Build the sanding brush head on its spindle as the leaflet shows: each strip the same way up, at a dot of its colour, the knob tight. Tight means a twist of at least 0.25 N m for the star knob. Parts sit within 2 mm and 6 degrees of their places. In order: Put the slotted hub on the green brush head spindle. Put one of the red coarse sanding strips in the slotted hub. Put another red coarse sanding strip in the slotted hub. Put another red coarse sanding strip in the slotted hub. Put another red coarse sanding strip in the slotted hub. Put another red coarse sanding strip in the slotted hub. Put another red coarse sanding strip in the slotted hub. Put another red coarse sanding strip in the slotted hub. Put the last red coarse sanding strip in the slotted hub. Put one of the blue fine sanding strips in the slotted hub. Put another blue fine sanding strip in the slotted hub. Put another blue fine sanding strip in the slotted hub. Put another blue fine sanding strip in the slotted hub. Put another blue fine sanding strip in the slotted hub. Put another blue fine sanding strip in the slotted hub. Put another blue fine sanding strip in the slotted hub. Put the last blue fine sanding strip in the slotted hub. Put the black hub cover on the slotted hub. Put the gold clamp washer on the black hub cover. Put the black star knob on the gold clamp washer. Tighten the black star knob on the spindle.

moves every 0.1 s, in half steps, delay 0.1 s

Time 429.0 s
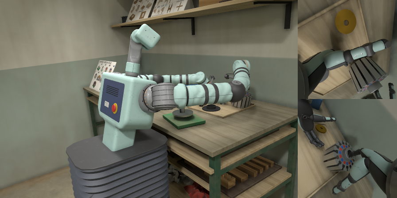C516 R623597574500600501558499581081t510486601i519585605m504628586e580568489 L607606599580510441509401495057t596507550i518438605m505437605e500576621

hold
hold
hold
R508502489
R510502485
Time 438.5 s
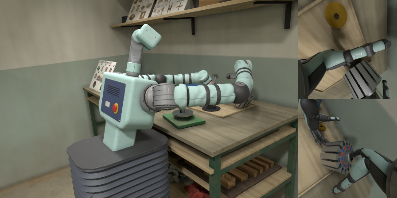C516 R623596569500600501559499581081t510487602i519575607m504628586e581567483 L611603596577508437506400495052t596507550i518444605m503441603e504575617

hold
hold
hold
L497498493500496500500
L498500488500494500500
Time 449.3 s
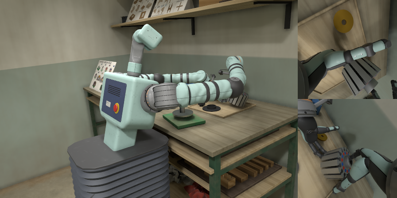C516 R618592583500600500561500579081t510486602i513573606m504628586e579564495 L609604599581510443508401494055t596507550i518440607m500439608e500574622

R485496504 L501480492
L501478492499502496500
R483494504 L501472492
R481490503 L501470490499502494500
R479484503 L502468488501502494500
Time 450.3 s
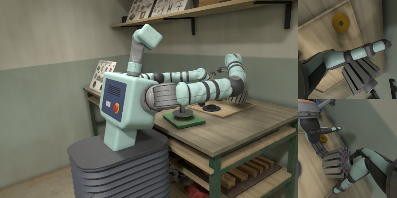C516 R616588582500600500561500579081t510486602i512574606m504628586e579562494 L609600599580511441506401490057t596508550i518438607m500437609e500572622

L501478490
Li500504499
R490494502 Li500502499
hold
hold
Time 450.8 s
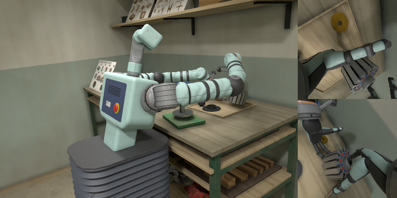C516 R615588583500600500560500580081t510486602i513574606m504628586e579562495 L609599598579511440505401489057t596508550i518448606m498427610e500572622

R488494502 L499482492i500502500
hold
hold
hold
R490506499 L499482490
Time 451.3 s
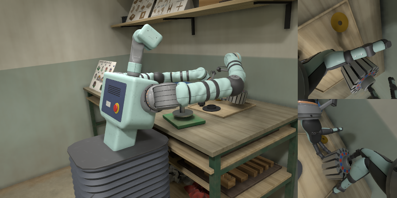C516 R615588583500600500560500580081t510486602i513574606m504628586e579562495 L609599598579511440505401489057t596508550i518448606m498427610e500572622

R491516495 L502484488497502495500
R493514491 L502484486497506495500
R496512487 L503484482497508495500
R496508483 L505484481497508495500
R496506483 L505484479497508495500
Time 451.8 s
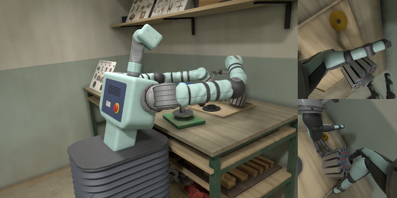C516 R616591580500600500561500580081t510486602i513574606m504628586e580564492 L609599597577511437505401489059t596508550i518448606m497424610e501572621

R496506483 L503482478497508495500
R494506485 L503484480497506495500
R494504489 L502484484497504495500
R495500493 L502484488497504495500
R499498494 L501488490i500503499
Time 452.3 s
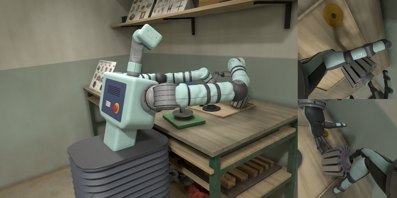C516 R618594576500600500560500580081t510486602i513573606m504628586e581566488 L610600594572511432505401488059t596508550i518447607m497424610e504573617

R503498490 L500492488m504528495
R506500487 L498494490m504525495
R506500487 L498496490i500504499m503522495
R508500487 L497496491m503518496
R510500485 L497498491m502515496
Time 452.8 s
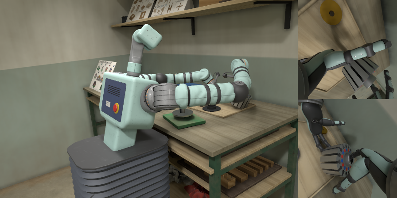C516 R621595573500600500560500580081t510486602i516571607m504628586e581567486 L611601592571510431504401489054t596508550i518448606m499433609e505573616

R510500485 L497502491i500504498m502513497
R510498485 L497502493m502511497
R508498489 L494504497i500504498m501507498
L492504501i500503499m499502500
L494502501i500498501m500509498
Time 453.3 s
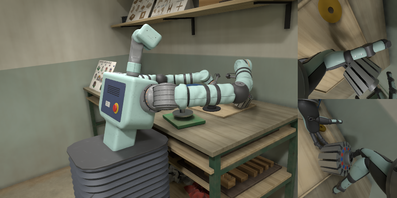C516 R623596570500600500559500581081t510486602i518570607m504628586e581567484 L611603591572509431503401490046t596507550i518452605m501445607e505575615

hold
R503500494
hold
hold
hold
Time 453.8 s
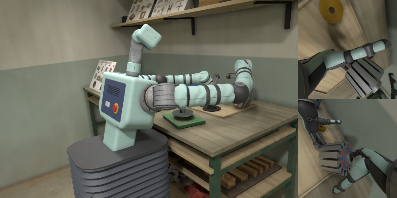C516 R624596570500600500559500581081t510486602i518571607m504628586e581568484 L610604592571509431503401490044t596507550i518449606m501452605e504576615

R503498494 L496496499
R505498491 L496498499
R506498489 L494498499
R506500489 L494498499
R505500491
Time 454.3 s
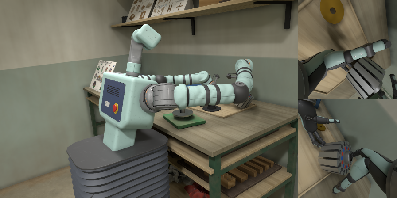C516 R624595569500600501559499581081t510486602i519571607m504628586e581568484 L610604592571509431502401490043t596507550i518450606m501454605e504576616

hold
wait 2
Li500492500m502491500
hold
Li500492500m502490500
Li500495499m501491500
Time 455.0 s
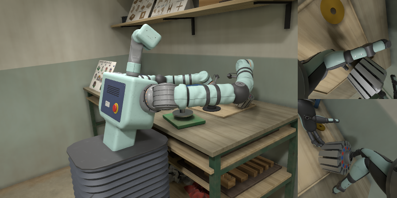C516 R625595569500600501559499581081t510486602i519572607m504628586e581568483 L610604592571509431502401490048t596507550i518445606m502448605e504576616

hold
Li500498500
hold
hold
L498498498
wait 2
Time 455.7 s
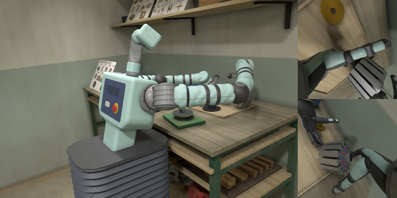C516 R625595569500600501559499581081t510486602i519572607m504628586e581568483 L610604592572509431502401490056t596508550i518439605m503439605e504576616

hold
L503496494500496502500
L509494491498494502500
L514492486495492503500
L516492484495490503500
L516494484497492504500
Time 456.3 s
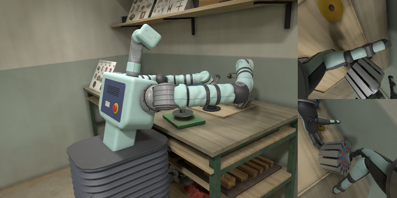C516 R625595569500600501559499581081t510486602i519572607m504628586e581568483 L612603591574509433504400492056t596508549i518439605m503439605e506575613

L512494490498494502500
R498498500 L503492492
R495496503 L498490498500498500500
R493494507 L496490499
R491492507 L496488497m501501501
